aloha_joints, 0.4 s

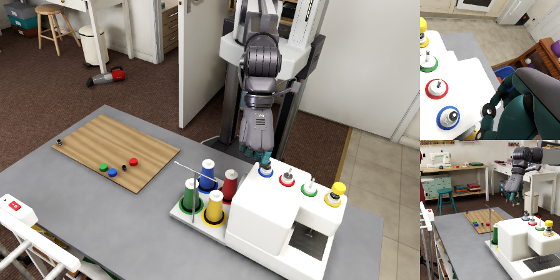R joints -27 97 178 4 -72 -8, 680 349 296, -17 -10 -98, 81 56 -20, 2, tips 18 31 104, 18 63 105, 7 33 72, -8 29 66, -17 31 58. Torso joints 694. Base. Camera 1201 523 798, -65 -39 -65, -56 82 6
[-0.466, 1.693, 0.178, 0.076, -1.251, -0.142, 0.02, 0.018, 0.031, 0.104, 0.018, 0.063, 0.105, 0.007, 0.033, 0.072, -0.008, 0.029, 0.066, -0.017, 0.031, 0.058, 0.694, 0.000, 0.000, 0.000]

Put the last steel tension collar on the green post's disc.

[-0.575, 1.693, 0.207, 0.074, -1.251, -0.122, 0.00, 0.017, 0.034, 0.101, 0.018, 0.059, 0.103, 0.007, 0.033, 0.072, -0.008, 0.029, 0.064, -0.016, 0.031, 0.059, 0.694, 0.000, 0.000, 0.000]
